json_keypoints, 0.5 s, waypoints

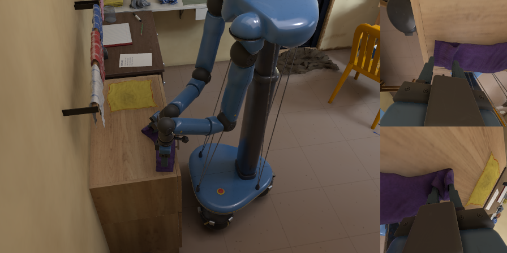R 466 72 832, 39 -43 -81, 54 -60 58, 28. L 432 312 853, 6 -1 -100, -22 -98 -1, 45. Base. Camera 518 1367 2124, -13 -70 -71, -98 18 1
{"right": {"points": [418.7, 124.2, 929.9, 452.5, 86.5, 818.5, 478.6, 57.6, 846.5]}, "left": {"points": [425.3, 312.9, 973.0, 425.0, 280.1, 853.0, 439.4, 344.0, 853.4]}, "base": [0.0, 0.0, 0.000]}

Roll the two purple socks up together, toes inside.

{"right": {"points": [408.1, 135.0, 962.0, 441.5, 98.3, 850.1, 467.7, 69.2, 877.7]}, "left": {"points": [425.1, 312.6, 972.9, 424.8, 279.9, 852.9, 439.1, 343.8, 853.3]}, "base": [0.1, -0.1, 0.000]}
